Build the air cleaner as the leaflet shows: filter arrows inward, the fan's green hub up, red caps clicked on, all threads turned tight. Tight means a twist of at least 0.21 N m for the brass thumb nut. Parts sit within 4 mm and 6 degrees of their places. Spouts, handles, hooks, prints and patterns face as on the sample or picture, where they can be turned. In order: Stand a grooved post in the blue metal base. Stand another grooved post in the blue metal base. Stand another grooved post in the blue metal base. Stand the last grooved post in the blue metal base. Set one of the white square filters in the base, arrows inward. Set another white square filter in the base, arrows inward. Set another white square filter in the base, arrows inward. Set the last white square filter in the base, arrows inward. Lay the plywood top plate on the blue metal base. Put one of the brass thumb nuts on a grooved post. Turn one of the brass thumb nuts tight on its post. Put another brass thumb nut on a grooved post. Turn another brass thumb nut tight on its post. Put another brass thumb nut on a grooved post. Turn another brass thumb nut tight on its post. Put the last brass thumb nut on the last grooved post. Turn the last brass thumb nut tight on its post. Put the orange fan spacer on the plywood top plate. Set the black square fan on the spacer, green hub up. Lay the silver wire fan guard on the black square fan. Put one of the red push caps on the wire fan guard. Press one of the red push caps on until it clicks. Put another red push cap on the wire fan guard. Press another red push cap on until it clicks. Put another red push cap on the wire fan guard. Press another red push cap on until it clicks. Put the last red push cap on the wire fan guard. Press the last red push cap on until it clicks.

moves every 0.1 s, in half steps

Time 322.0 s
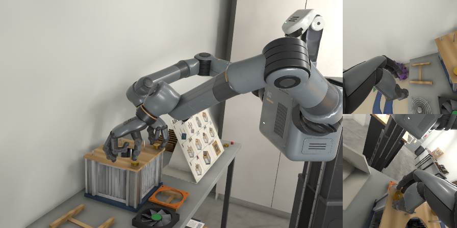C517 R494627555500600499579500439032t518523624i526572625m506571625r487542558e540553611 L470606473500600500600500508045t517484624i526423625m506423624r487460567e561523422

R498500500502394500500r500499506e457498431
R498500500504394500500r500499505
R500502500504392502500r500499504e479498456
R500504500502392502500r500499502
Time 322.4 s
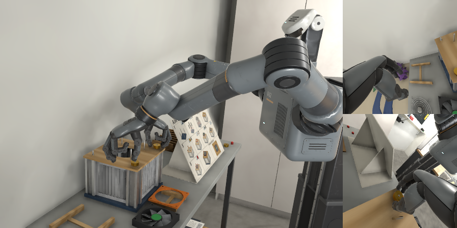C517 R494627555501600499599499515034t517521624i526572625m506572625r487541565e533553599 L470606473500600500600500508045t517484624i526423625m506423624r487460567e561523422

R500504500502392502500e492490480
R500504500502398502500
R500502500502434502500
R502500500502474500500
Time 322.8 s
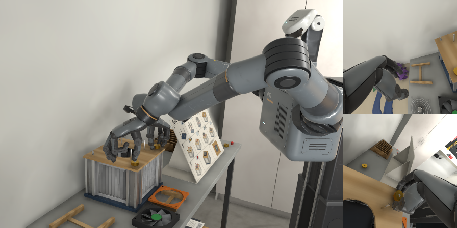C517 R494628554501600500559500581034t517521624i526572625m506572625r487540566e533552597 L470606473500600500600500508045t517484624i526423625m506423624r487460567e561523422

R500500502
hold
Rt500502500i500496500m500497500
R500500500500502502500t500505500i499494500m500495500
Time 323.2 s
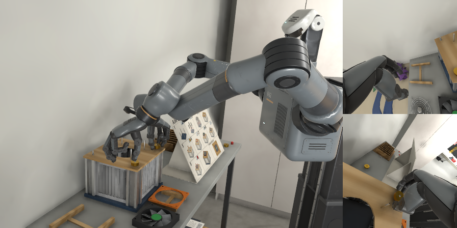C517 R494628555501600501557499582034t517521624i526572625m506572625r487540566e533552597 L470606473500600500600500508045t517484624i526423625m506423624r487460567e561523422

Rt500505500i499494500m500495500
R502500500500502500500t500505500i499493500m500494500
Rt500504500i499493500m500494500
R500500500500502500500t500499500i500496500m500494500
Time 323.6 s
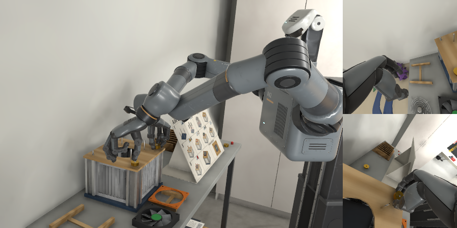C517 R494628555500600501558499581023t517526624i525565625m506566625r487540566e533552597 L470606473500600500600500508045t517484624i526423625m506423624r487460567e561523422

R500500500500508500500t500504499i500497499m500498499
R500500498498540500500t501509498i500496498m500497498r500501498
R500500498498578500500t501514497i500495498m500496497r500500497e498504498
R500500500500600500500i500494498
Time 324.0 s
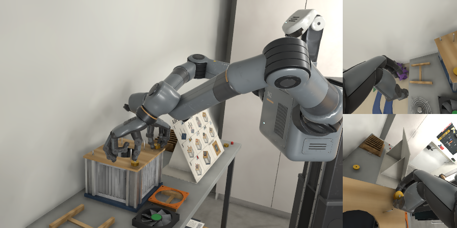C517 R494628555500600500580500560022t517527624i525564625m506566625r487541565e532553597 L470606473500600500600500508045t517484624i526423625m506423624r487460567e561523422

R500498500500606500500i499492498m500493498r500500497
R500498500500606500500r500500497e515502532
R500498500500606500500t502511497
R500500500500606502500r500500497e531492555
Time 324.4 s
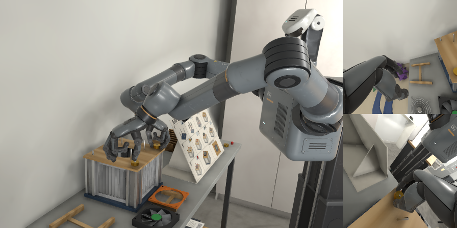C517 R494628555501600501599500484021t516527623i525564625m506566625r487540561e535554603 L470606473500600500600500508045t517484624i526423625m506423624r487460567e561523422

R500500500498606502500
R500498502498606502500e549482567
R498498502498608502500r500501498
R498500502500608502500e565470563
